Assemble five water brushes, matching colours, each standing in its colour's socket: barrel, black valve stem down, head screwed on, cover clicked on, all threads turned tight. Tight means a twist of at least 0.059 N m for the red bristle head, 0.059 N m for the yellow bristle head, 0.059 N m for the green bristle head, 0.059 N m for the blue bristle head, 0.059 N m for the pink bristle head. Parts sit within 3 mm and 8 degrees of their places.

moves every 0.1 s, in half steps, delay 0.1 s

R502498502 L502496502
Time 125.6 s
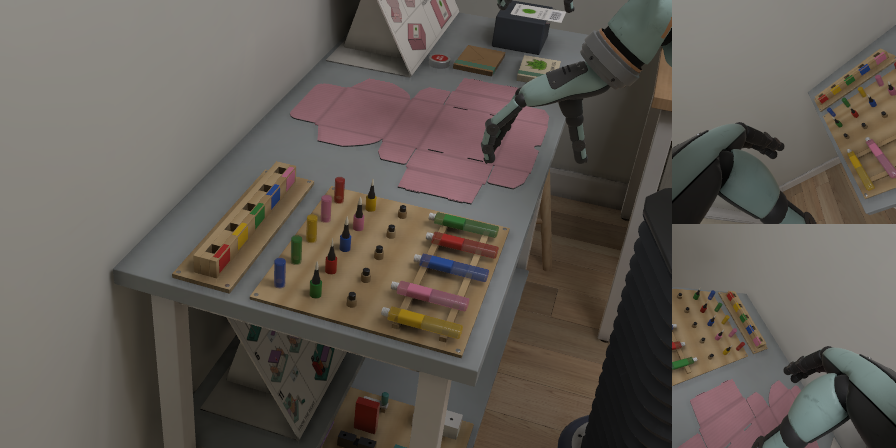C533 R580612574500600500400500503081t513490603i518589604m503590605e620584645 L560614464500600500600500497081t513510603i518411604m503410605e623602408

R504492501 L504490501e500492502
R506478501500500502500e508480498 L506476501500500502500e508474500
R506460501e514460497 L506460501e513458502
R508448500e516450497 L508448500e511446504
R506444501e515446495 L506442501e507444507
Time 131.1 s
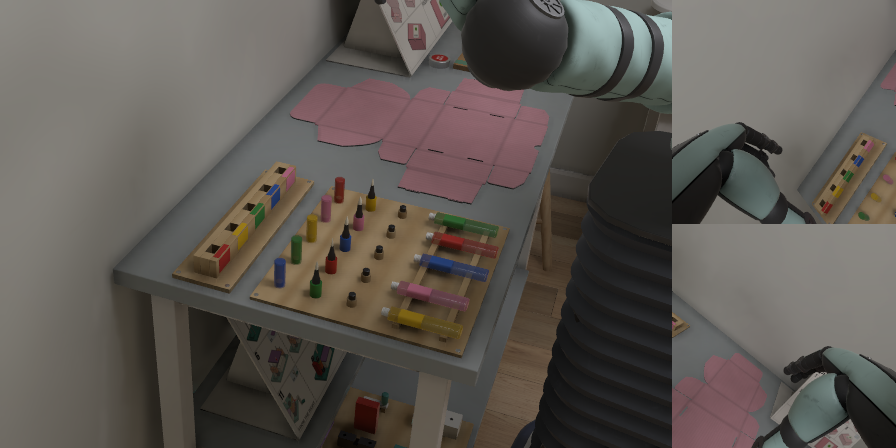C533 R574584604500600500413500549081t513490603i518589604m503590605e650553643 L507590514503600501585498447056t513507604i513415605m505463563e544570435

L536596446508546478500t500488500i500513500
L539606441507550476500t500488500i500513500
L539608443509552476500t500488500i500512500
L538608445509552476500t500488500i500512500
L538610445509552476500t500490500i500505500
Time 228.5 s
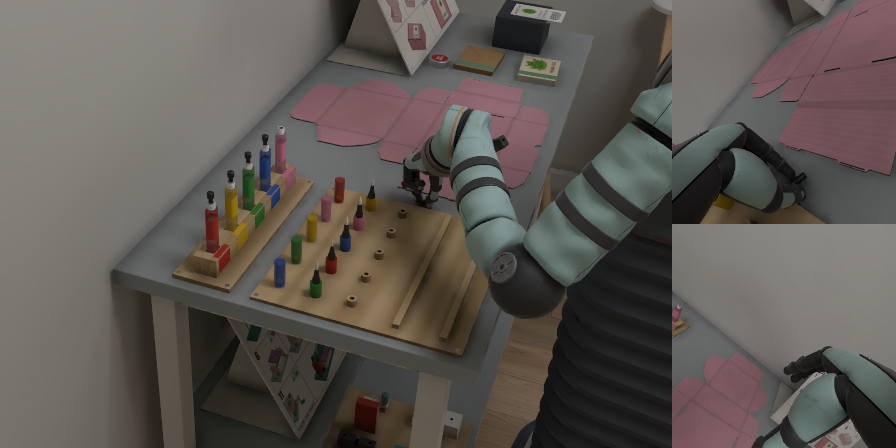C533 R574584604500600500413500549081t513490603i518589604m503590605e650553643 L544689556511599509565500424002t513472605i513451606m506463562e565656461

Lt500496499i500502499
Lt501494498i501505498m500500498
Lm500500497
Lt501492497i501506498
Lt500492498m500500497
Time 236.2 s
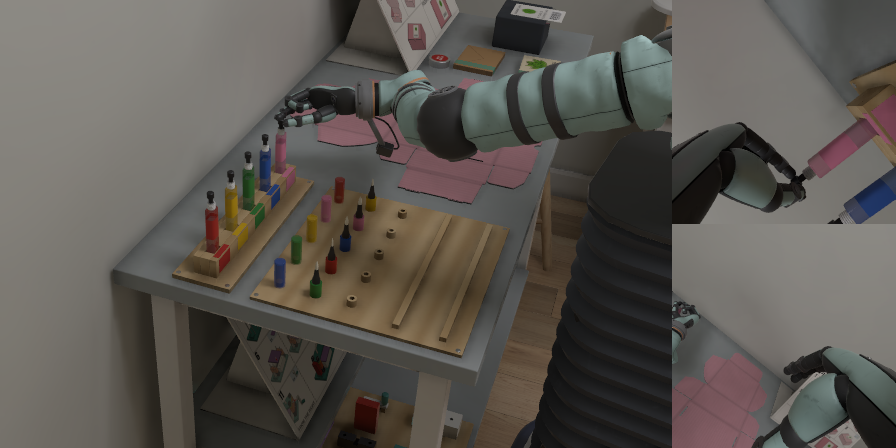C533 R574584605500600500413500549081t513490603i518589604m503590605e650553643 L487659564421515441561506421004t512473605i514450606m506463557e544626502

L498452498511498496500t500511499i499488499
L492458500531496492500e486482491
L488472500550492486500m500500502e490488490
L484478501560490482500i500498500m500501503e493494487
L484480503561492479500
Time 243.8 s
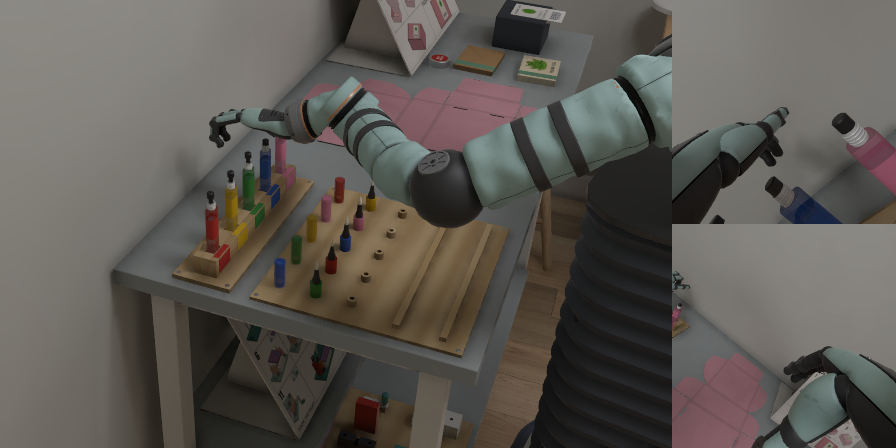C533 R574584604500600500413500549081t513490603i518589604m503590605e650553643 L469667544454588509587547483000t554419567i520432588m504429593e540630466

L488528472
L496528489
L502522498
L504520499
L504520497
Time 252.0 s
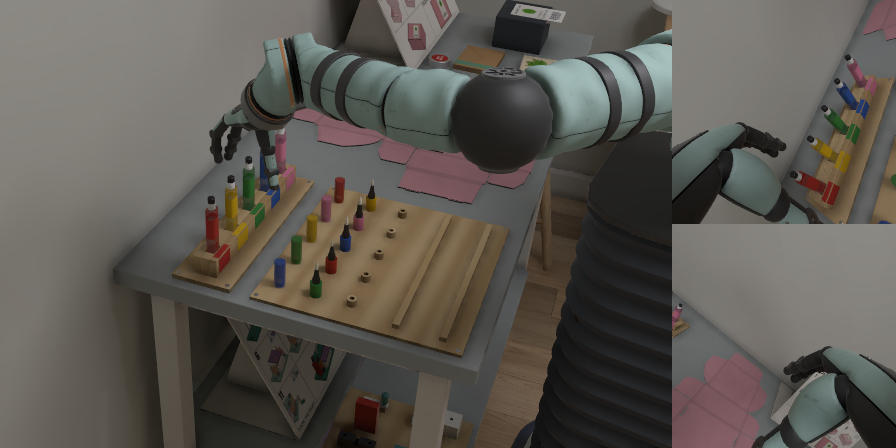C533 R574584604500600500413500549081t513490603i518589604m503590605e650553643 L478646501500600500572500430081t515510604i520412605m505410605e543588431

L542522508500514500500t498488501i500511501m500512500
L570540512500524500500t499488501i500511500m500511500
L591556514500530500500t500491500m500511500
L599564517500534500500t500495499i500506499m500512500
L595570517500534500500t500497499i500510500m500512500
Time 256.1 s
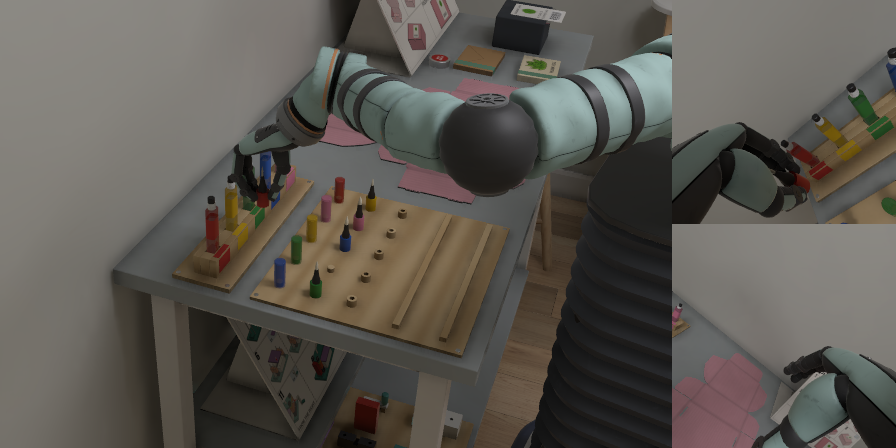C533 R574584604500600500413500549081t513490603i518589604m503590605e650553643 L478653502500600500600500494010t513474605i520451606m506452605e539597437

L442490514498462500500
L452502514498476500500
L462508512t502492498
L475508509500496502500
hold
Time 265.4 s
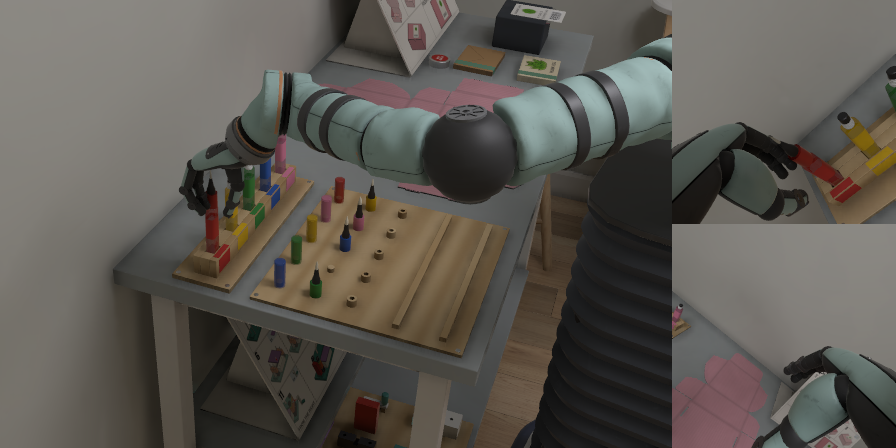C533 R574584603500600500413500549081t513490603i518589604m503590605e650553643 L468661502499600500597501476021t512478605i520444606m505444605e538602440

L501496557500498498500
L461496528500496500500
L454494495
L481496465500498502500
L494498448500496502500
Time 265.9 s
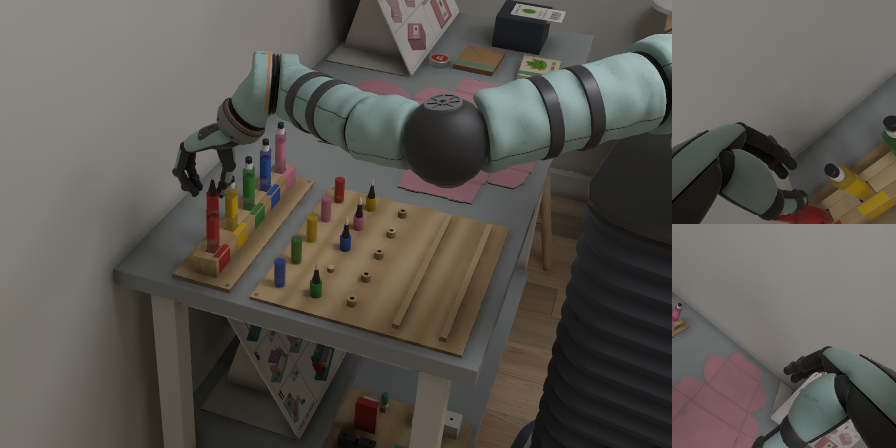C533 R574584605500600500413500549081t513490603i518589604m503590605e650553643 L462661510500600499598500479021t512478605i520444606m505444605e535605449

L489498447
L506498450500496500500
L543498459t491494499
L549500492500498500500t498497499
L525498534500496500500
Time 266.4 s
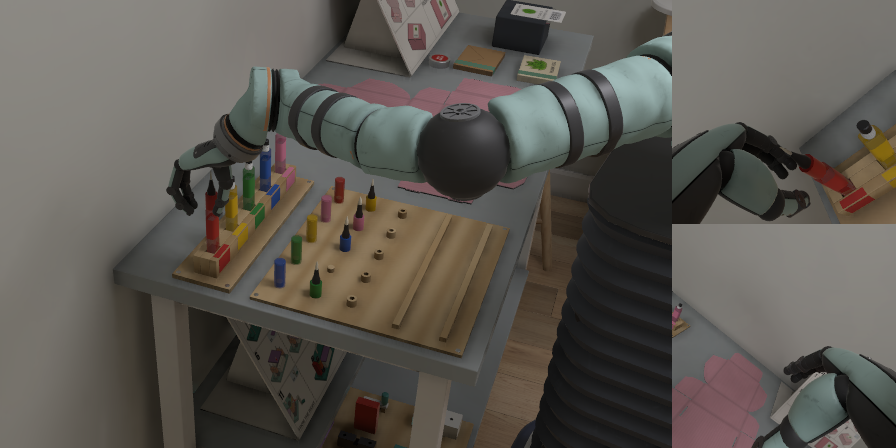C533 R574584604500600500413500549081t513490603i518589604m503590605e650553643 L467661499500600500598500482022t512478605i520444606m505444605e539603439

L512496561t501500500
L516496568500498500500
L497498554500498500500i501504499
L460496524500498500500
L455496491500496500500
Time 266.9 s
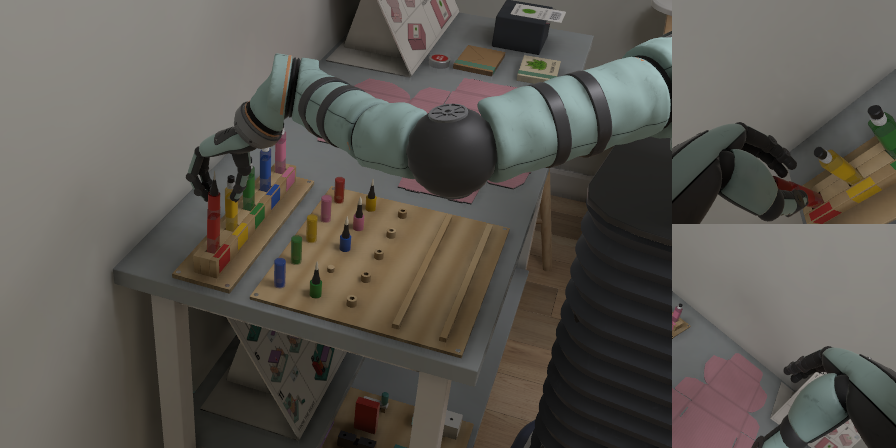C533 R574584604500600500413500549081t513490603i518589604m503590605e650553643 L466661512500600500599500485022t512478604i520444605m505443606e535606451

L482498463e501492494
L496496448500496500500
L493496446
L510498451498498500500
L544498454498496502500t486497500
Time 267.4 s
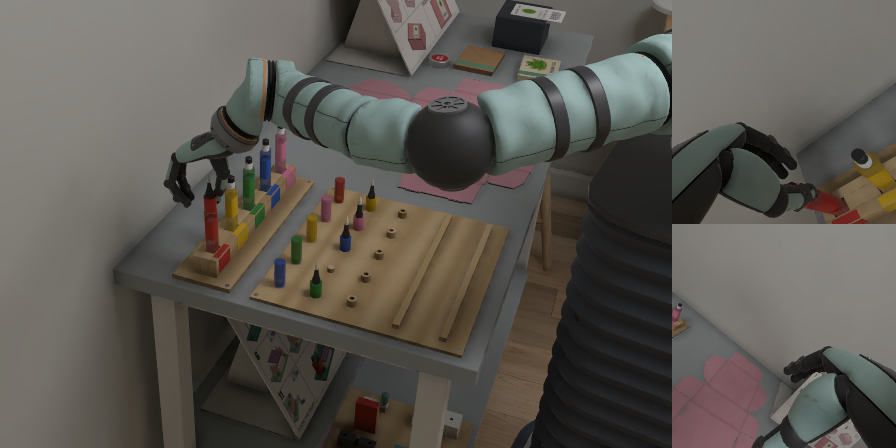C533 R575584605500600500413500549081t513490603i518589604m503590605e650553643 L462661504500600500599500488025t524482605i520444605m505444605e536604445

L549498490t492496499
L523498532500498500500t498499500
L508498560500496498500t501500500
L510498571500496498500
L495496568502500500500i502497501
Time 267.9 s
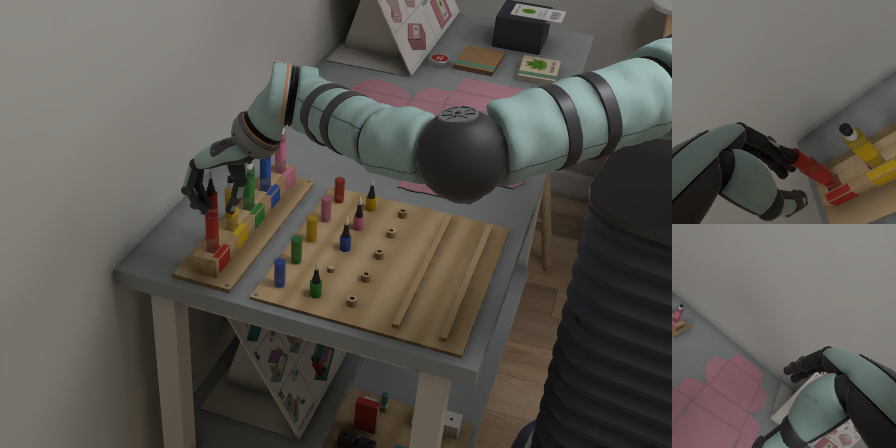C533 R574584603500600500413500549081t513490603i518589604m503590605e649553643 L468661503499600499600500492020t512478605i517446605m505444605e537604444

L462496555504502499500i505499501
L456498513500494500500
L484496471500486500500i501501500
L511498455500478502500
L526500468502472502500
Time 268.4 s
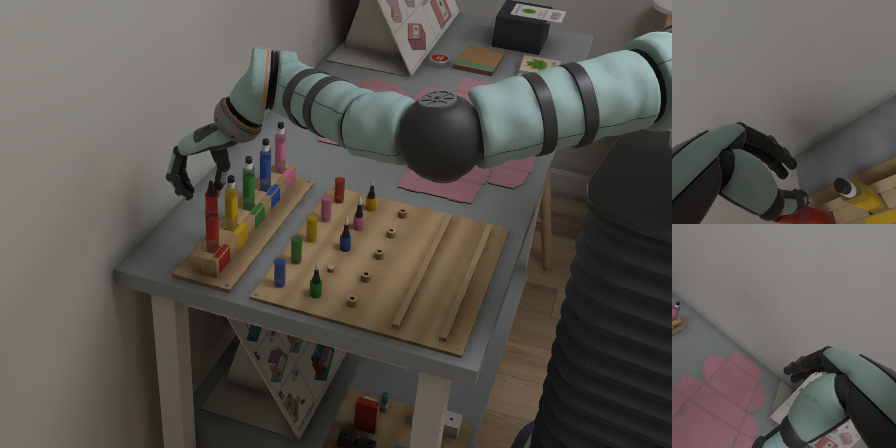C533 R574585606500600499413500549081t513490603i518589604m503590605e650553643 L462661509500600499600500501022t513478605i520443606m505444605e535606451

L522500487502476500500
hold
L504498507498498500500
hold
hold
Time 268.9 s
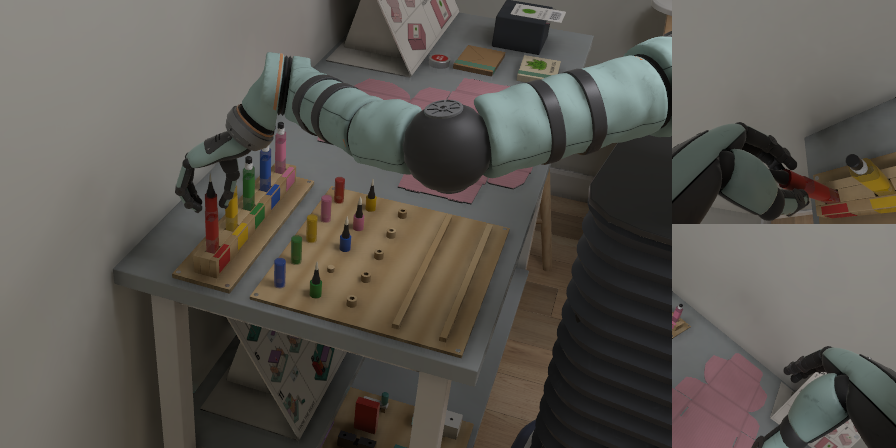C533 R574584604500600500413500549081t513490603i518589604m503590605e650553643 L465662506500600500599500514022t513478605i520444606m505444605e535606451

hold
L504496497500502500500t500495500i500506500m500505500
hold
L502498502500504500500t500495500i500506500m500505500
L502498502500506500500t500495500i500507500m500506500
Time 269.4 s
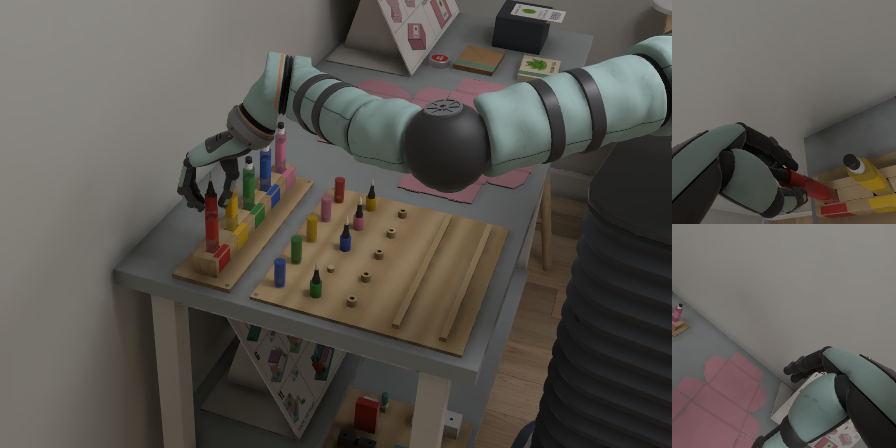C533 R574584604500600500413500549081t513490603i518589604m503590605e650553643 L465662506500600500599500513014t513474605i520448606m505448605e535606450

L502496500500508500500t499500500i500501500m500505500
L502496500500514500500t500497499i500503499m500501499
L502498500500526500500t501488496i499506497m500503497
L502496500500540500500t502479493i498510496m500507496e504490481
L502496500502556500500t502478492i497511496m499508496
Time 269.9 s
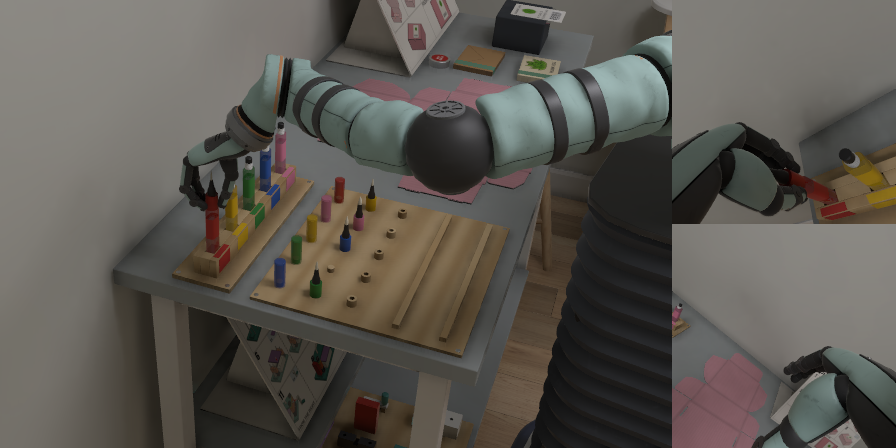C533 R574584604500600500413500549081t513490603i518589604m503590605e650553643 L465662506500600499600500496010t513473605i521451606m505451605e536605447

L502496500502568500500t502478491i497512495m499509496
L504496499500572500500t500477491i497513495
L502496500500572500500i498514495
L502496500500572500500t497478491
L502494502500568500500t496481493i497514495m500505498
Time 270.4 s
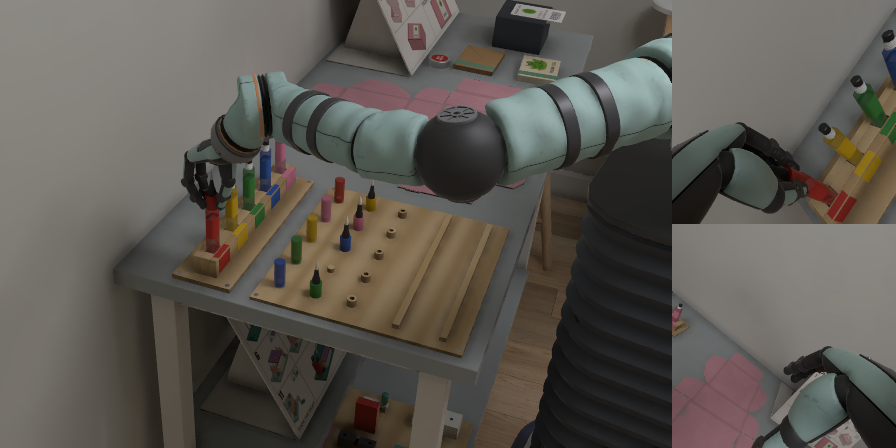C533 R574584604500600500413500549081t513490603i518589604m503590605e650553643 L465662506500600500578499437007t518471604i521449606m504454604e537605443

L502494502500544502500t494484494i496514495m501503499
Lt492486494i496513495m501501499
L504494501500504500500t491484493i497515494m501501499
Lt491481492i497517494m500502499
Lt491480491i497518493m500503498
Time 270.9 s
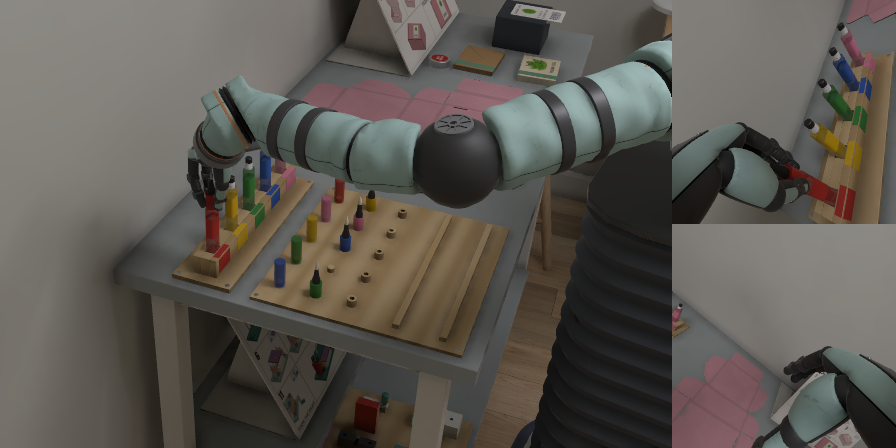C533 R574584604500600500413500549081t513490603i518589604m503590605e650553643 L465662506500600500559500419006t519470604i521448606m505455604e537607445

Lt495485494i497513495m500502498
L504496501t497495499i498504499m500501500
Lt500501500i499499500m501500500
Lt500502500i499498500m500498500
Lt499502500i499498500m500497500
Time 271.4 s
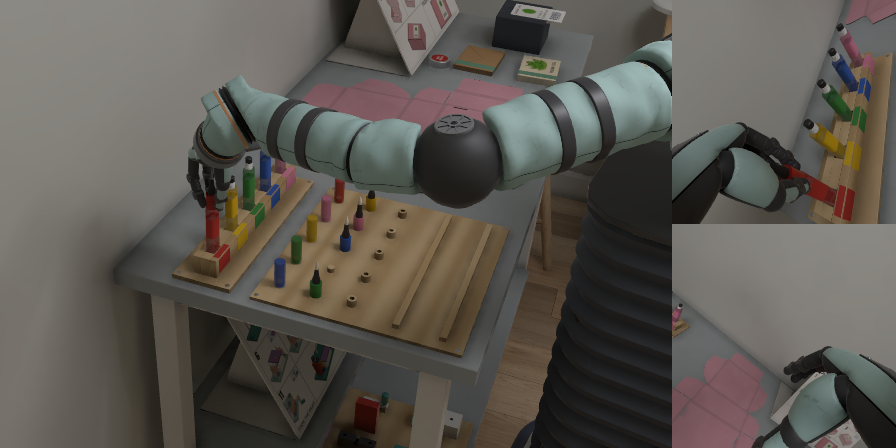C533 R574584604500600500413500549081t513490603i518589604m503590605e650553643 L465662506500600500559500419008t521472604i522447607m504455604e537607445

L502494502t499502500i499497500m500497500
L502488502t498506500i499494500m500493501
L504464501t495513500i499491499m501485501
L508438500t494511500m501486501
L528430507500502500500t495505500i500496499m501492501
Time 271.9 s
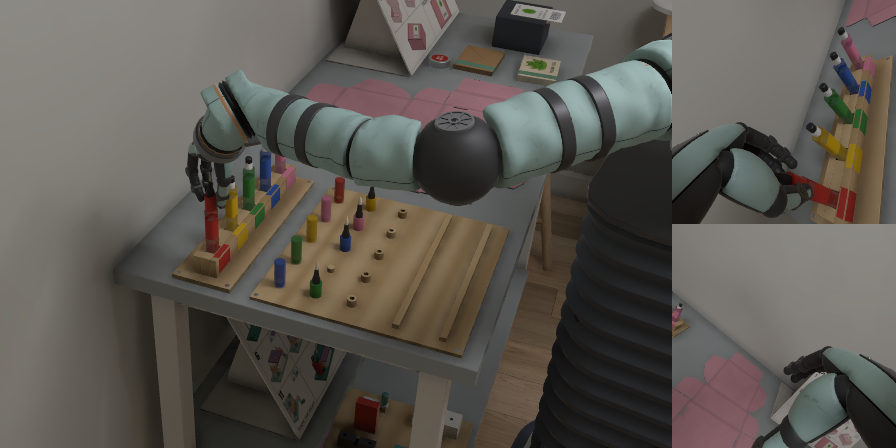C533 R574584604500600500413500549081t513490603i518589604m503590605e650553643 L465657506500600500559500419028t517481604i520439606m505442605e537604444

L553436518500504500500t497501500
L583470528500508500500
L608506537500512500500t499500500
L614526548500512498500i500501500
L610530557502510498500
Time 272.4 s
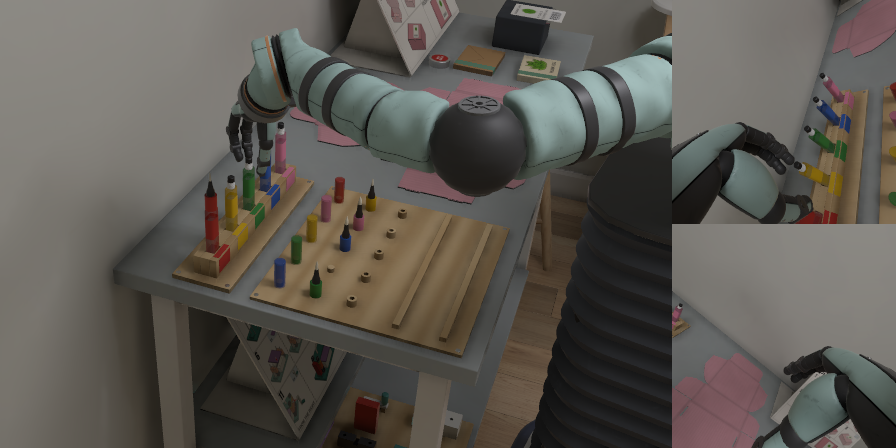C533 R574584604500600500413500549081t513490603i518589604m503590605e650553643 L485650513499600499553500415034t513484604i520437605m505438605e541598435

L602532569502510498500
L594534581500510498500
L585534589500508498500
L582534592502508500500
L577538588502508500500
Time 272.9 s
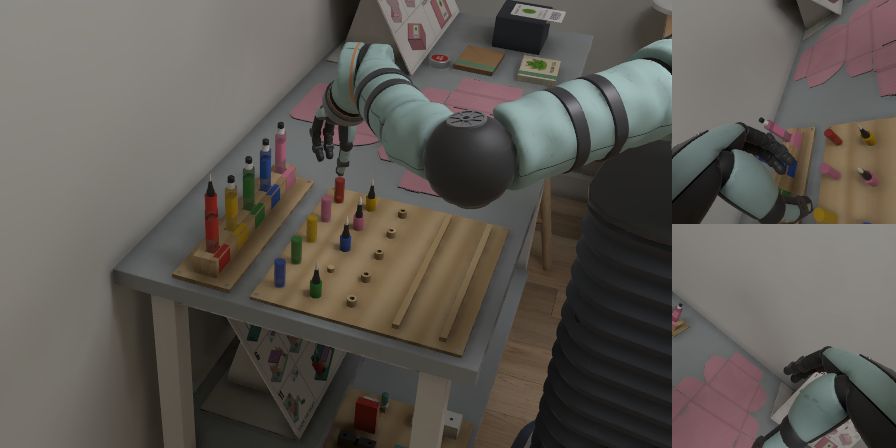C533 R574584604500600500413500549081t513490603i518589604m503590605e650553643 L510659535500600499546500411034t513484604i520438605m505438605e537608444

L569542578500506500500
L547548552
L523548524
L509530506502502500500
hold
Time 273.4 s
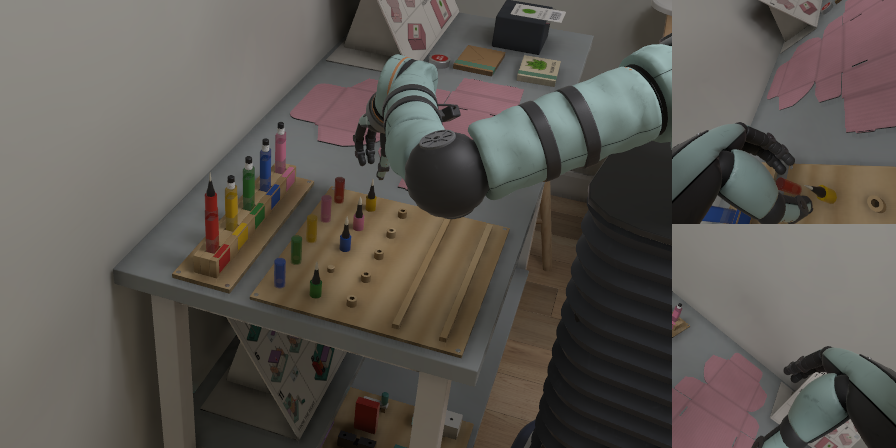C533 R574584604500600500413500549081t513490603i518589604m503590605e650553643 L523672550500600499543499410034t513484604i520438605m505438605e537619455

hold
hold
hold
hold
L500498498
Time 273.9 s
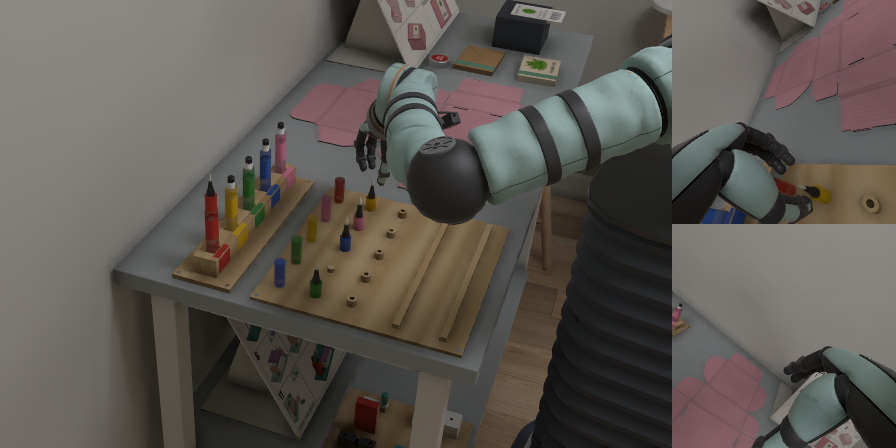C533 R574584604500600500413500549081t513490603i518589604m503590605e650553643 L523673549500600500542500409034t513484604i520438605m505438605e537619455

hold
hold
hold
L502514498t500495500i500505500m500505500
L502532498
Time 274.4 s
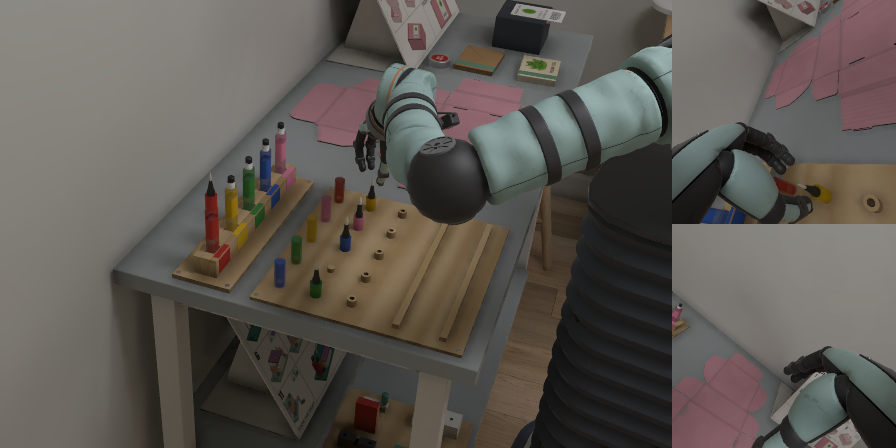C533 R574584604500600500413500549081t513490603i518589604m503590605e650553643 L522674549500600500542500409032t513483604i520439605m505439606e537620455

L500538498500498500500i500505500m500506500
L502538498t500496500i500505500m500506500
L502536498t499496500i500505500m500506500
L502528500t499496500i500505500m500506500
L502516498t500496500i500505500m500506500
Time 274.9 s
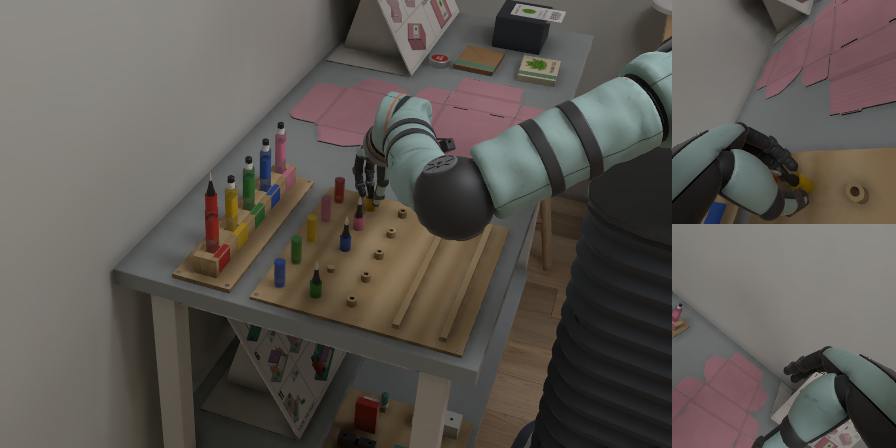C533 R574584604500600500413500549081t513490603i518589604m503590605e650553643 L522685549500600500543500410016t513477604i520447605m505448606e540626456

Lt500496500i500505500m500506500
Lt500496500
Lt500498499i499502499m500502498
Lt501494498i499503498m500503497
Lt501493498i499504499m500504498
Li499504499
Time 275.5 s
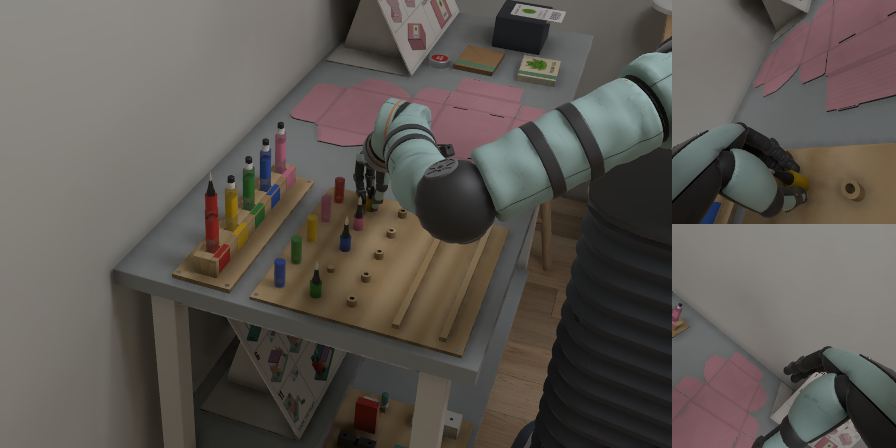C533 R574584604500600500413500549081t513490603i518589604m503590605e650553643 L522685549500600500543500410011t513474604i520450605m506451605e540626456

hold
hold
L502492500
L502472498
L499450494500496500500
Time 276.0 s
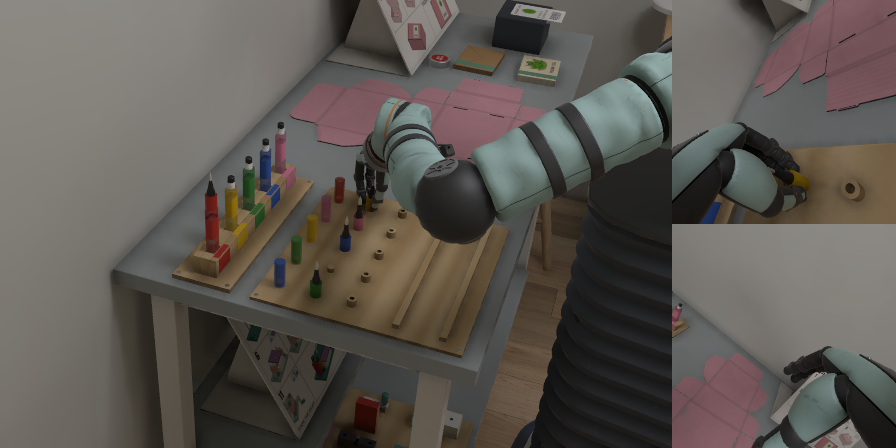C533 R574584604500600500413500549081t513490603i518589604m503590605e650553643 L522684549500600500543500410011t513474604i520450606m506452606e539625455

L484436481500484500500e489460484
L466432462500468500500
L447436439500450500500
L431440422500438500500
L422442416500432500500
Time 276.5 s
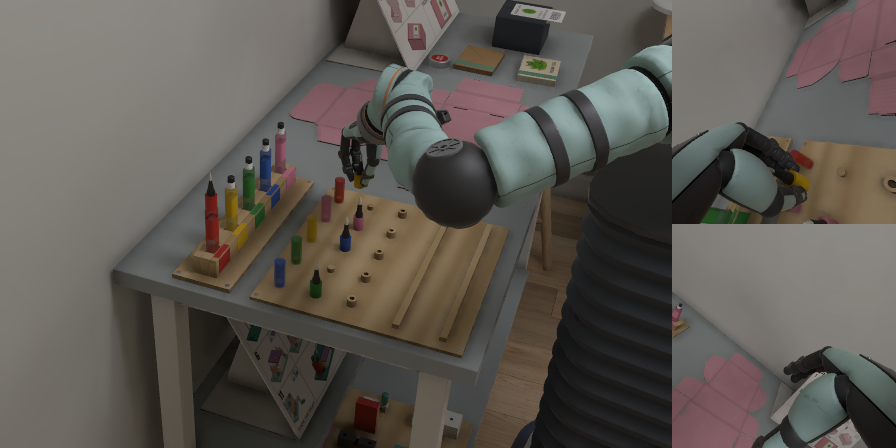C533 R574584604500600500413500549081t513490603i518589604m503590605e650553643 L513668538500600500568500426011t513474604i520450606m506452606e538614446

L418444419498430500500
L417450433498430500500
L415458452500432500500
L412466469500436500500
L414472481498440500500
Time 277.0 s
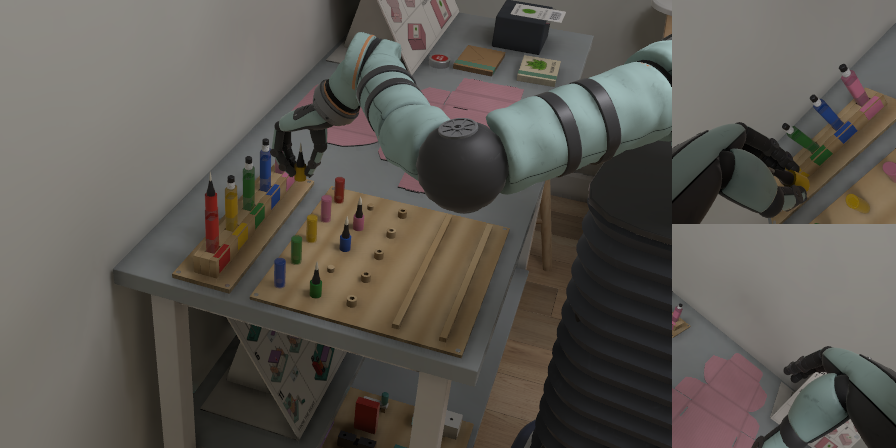C533 R574584604500600500413500549081t513490603i518589604m503590605e650553643 L490655520501600501598499482011t513474604i520450606m506452606e537607446

L425484491498454502500
L438494498498470502500t499494499
L452504504498482502500
L465508507498492502500
L483506506
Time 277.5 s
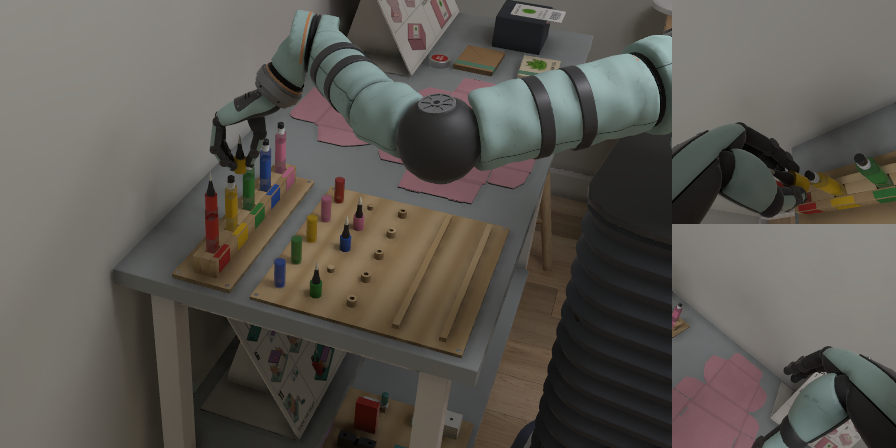C533 R574584604500600500413500549081t513490603i518589604m503590605e650553643 L471654519500600500599500515011t512475605i520451605m506452606e533608458

L496500503500500500500
hold
hold
hold
hold
L502500502t501493498i500502499m499503499
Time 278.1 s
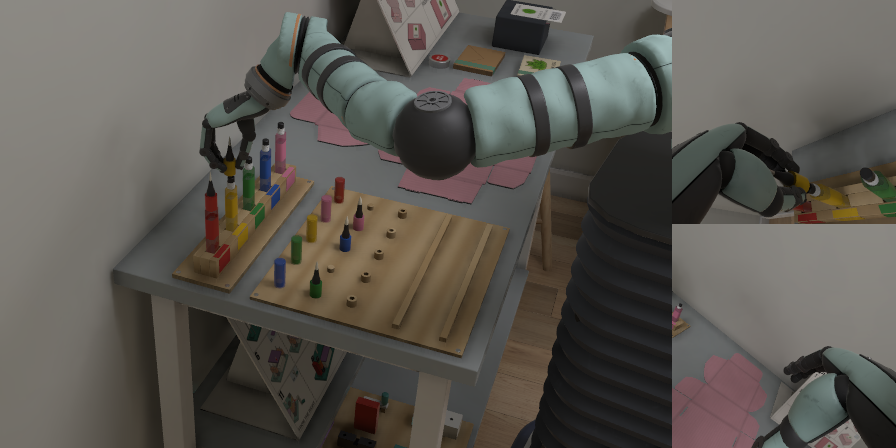C533 R574584604500600500413500549081t513490603i518589604m503590605e650553643 L470654520500600500599500515011t512475605i520451605m506452606e533608459

L502504502
L504510499
L504514499
L502514500
L502514500
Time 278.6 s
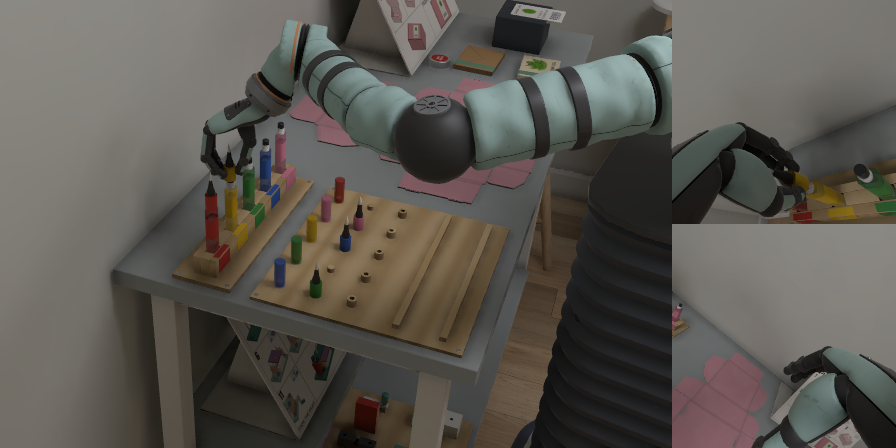C533 R574584604500600500413500549081t513490603i518589604m503590605e650553643 L470658520500600500599500515010t512474604i520450605m505452606e533610459

hold
hold
hold
L502500500500532502500t501493498i499504499m500504498
L502500500500568502500t501489496i499506498m500506497e507490456
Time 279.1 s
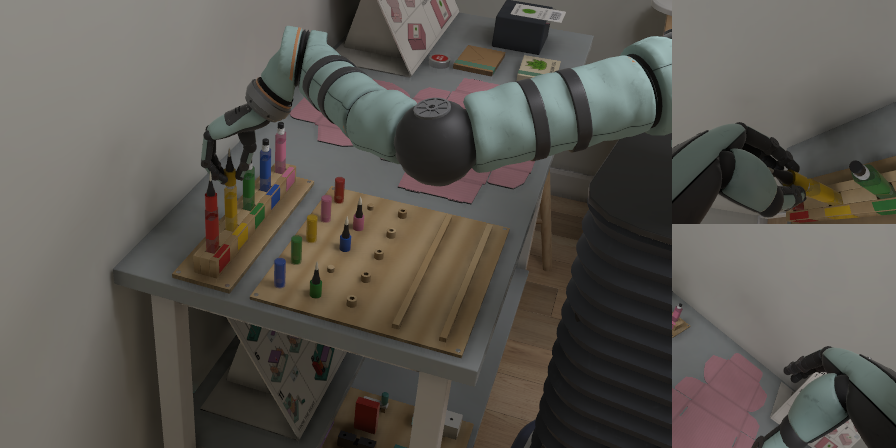C533 R574584604500600500413500549081t513490603i518589604m503590605e650553643 L470659520500600500600500505010t513474604i520450605m505452606e534610457

L504500497502586500500
L504500497502588500500t500488496i499507498
L502498498502556502500
L500498498500520502500
L502498502500504500500
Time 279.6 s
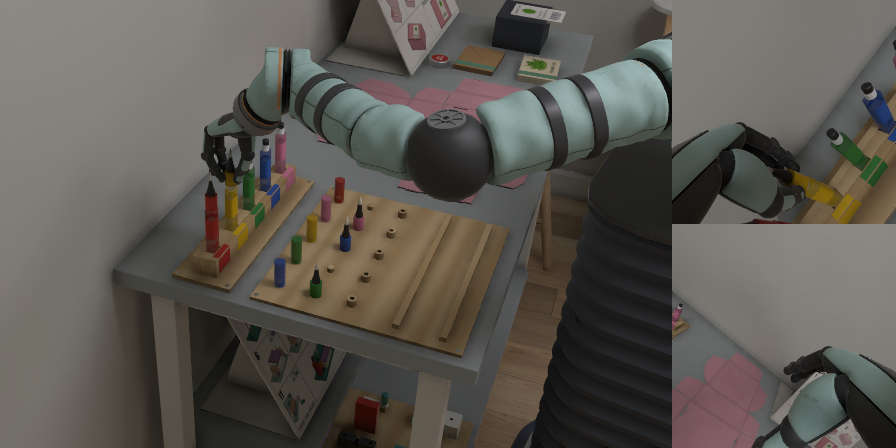C533 R574584604500600500413500549081t513490603i518589604m503590605e650553643 L470659520499600500587501451009t512473604i521451605m505452605e536608449

L502498502
hold
Lt501491498i499505499m500504499
Lt500497499i499502499m500501499
Lt500501500i500499500m500499500
Lt500501500i500498500m500499500
Lt500501500i500498500m500498500
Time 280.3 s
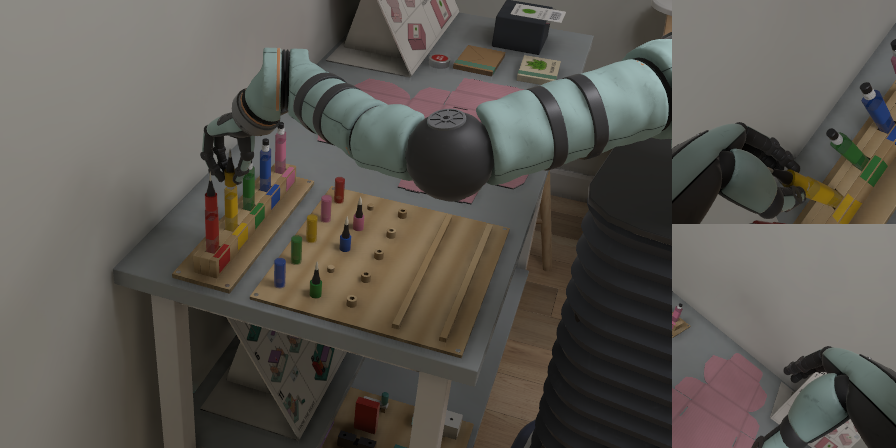C533 R574584604500600500413500549081t513490603i518589604m503590605e650553643 L470659520500600500587501451012t512475604i521450605m505451605e536608449

Lt500502500i500497500m500497500
Lt500504500i500497500m500496500
Lt500503500i500497500
Lt501501500i500497500m500496500
Lt501499500i499498500
hold
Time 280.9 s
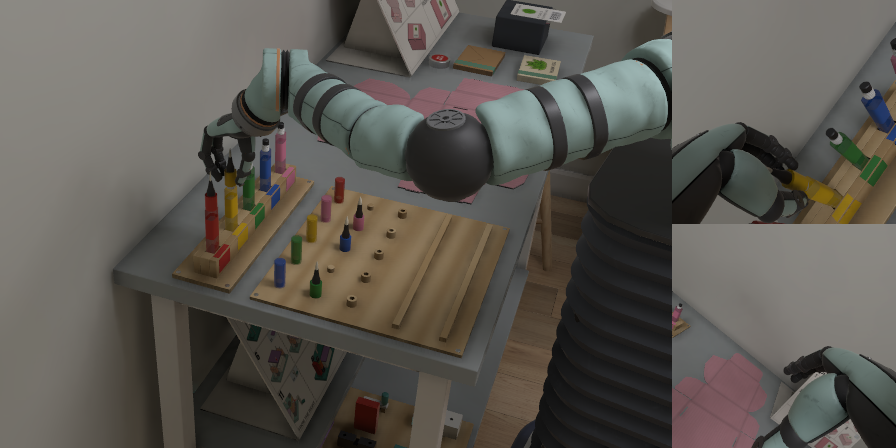C533 R574584604500600500413500549081t513490603i518589604m503590605e650553643 L470660520500600500587501451021t512478604i521445605m505446605e536608449

L493496506500498500500
L481496508
L474498493500498500500
L478498472500496500500
L510498457
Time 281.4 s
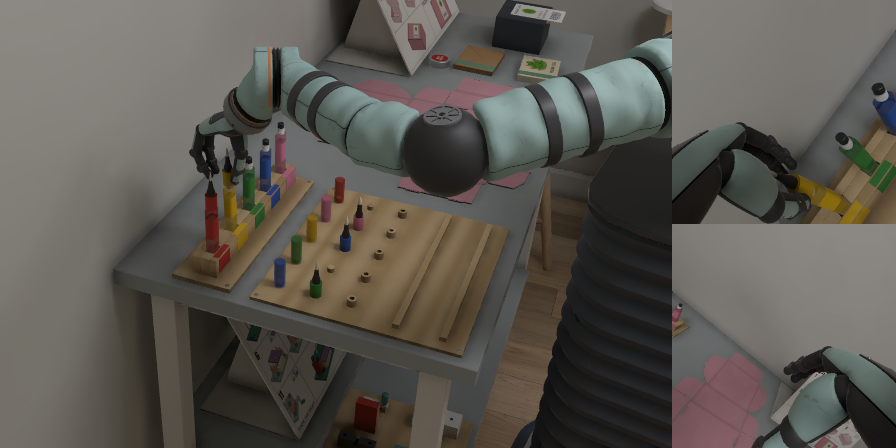C533 R574584604500600500413500549081t513490603i518589604m503590605e650553643 L466659519500600500588500452024t513480605i520444605m505444605e535609451

L543498459500496500500
L544496497
L533494540500496500500
L530496557
L531498563502498500500
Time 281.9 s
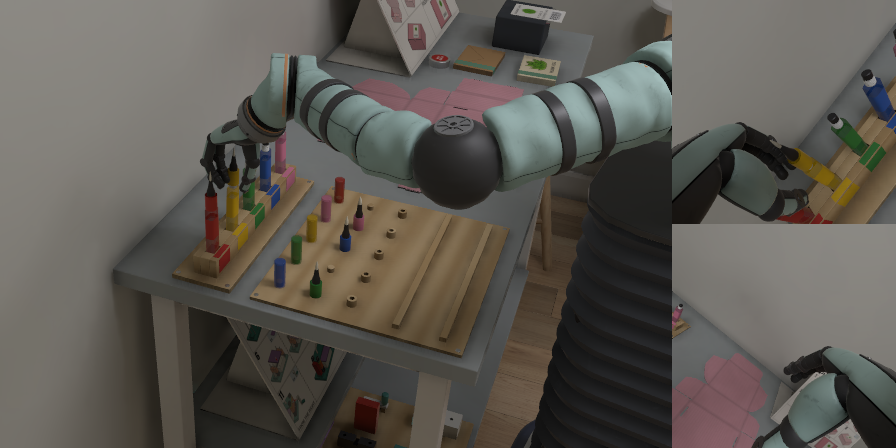C533 R574584604500600500413500549081t513490603i518589604m503590605e650553643 L473660518500600500590500456023t513477604i519439606m505444605e536608448

L497498547500498500500i500505499
L458496527500498500500i500501500m501504499
L460494492500498500500m501501500
L478496462500496502500
L482498451
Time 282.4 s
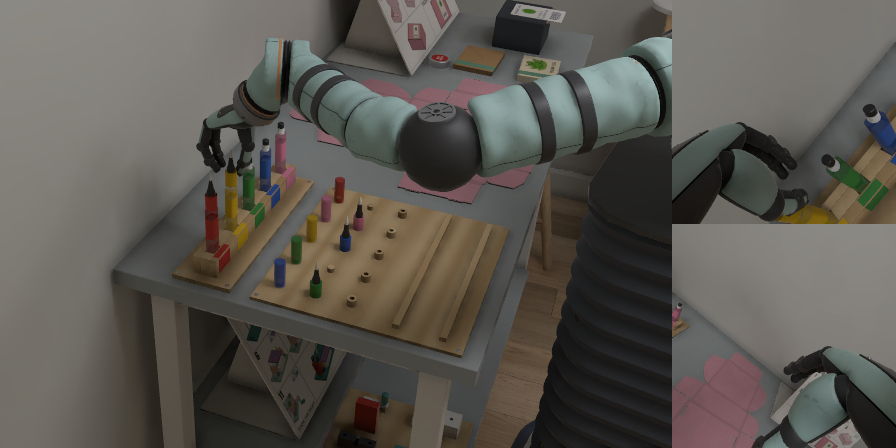C533 R574584605500600500413500549081t513490603i518589604m503590605e650553643 L468660524500600500591500458021t513477604i520444606m506444605e534610454

L482498451500496500500
L508500447t491499501
L540500453500496500500t490495500
L540498496
L527496542500498500500
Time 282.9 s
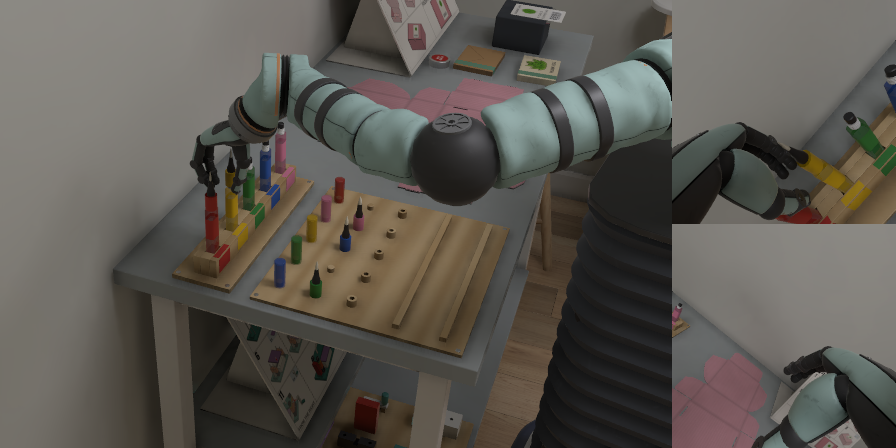C533 R574584604500600500413500549081t513490603i518589604m503590605e650553643 L471660513500600500592500461022t513478605i520444606m506444606e537608445

L527496562500496500500t500500499
L530498565e488506539
L493496548500498500500i501505499m500501499
L456494523i500501499
L461496488500498500500
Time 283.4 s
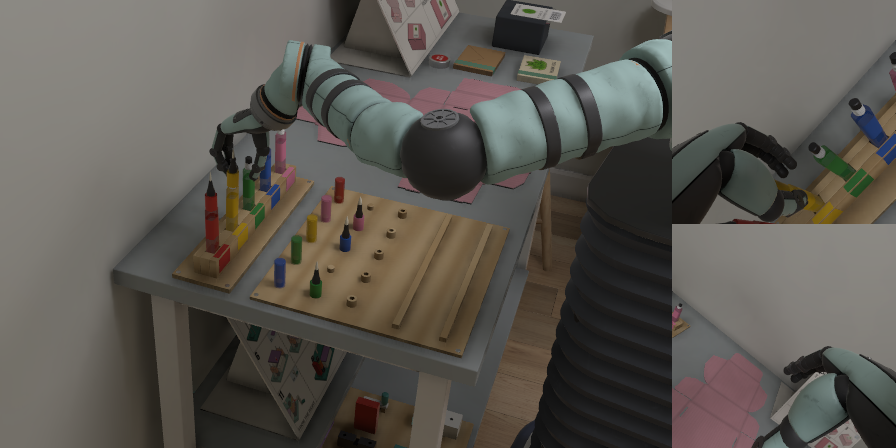C533 R574584605500600500413500549081t513490603i518589604m503590605e650553643 L471660526500600500593500464021t512478604i520444605m506444605e534610456

L481498459500496500500
L483498448
L483498448500496502500
L512498449t491497500
L545500462500496500500t493494499
